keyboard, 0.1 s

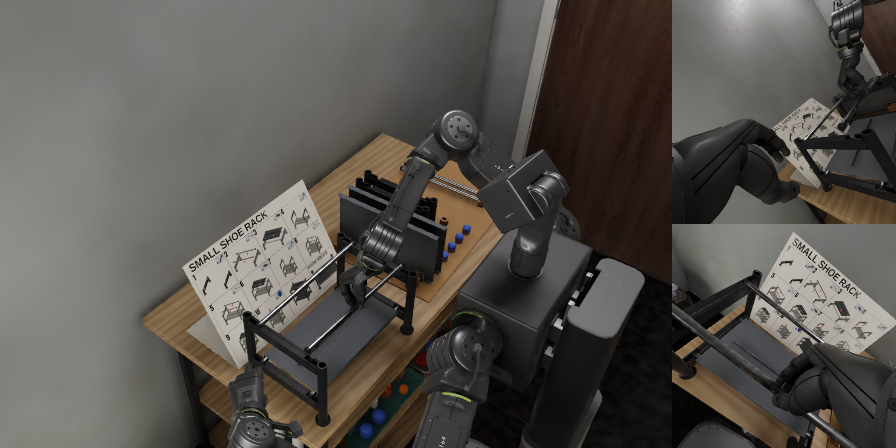R 50 1176 1037, 16 95 -26, -73 29 61, 7, tips 10 31 105, 17 51 105, 3 51 106, -8 34 56, -18 33 50. L -144 1136 784, 5 84 55, 25 52 -82, 31, tips 9 -18 104, 17 -61 105, 3 -62 105, -8 -34 56, -17 -33 50. Base. Camera 1407, 0 67 74, 100 0 0

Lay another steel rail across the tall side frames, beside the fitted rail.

R> f2 x7
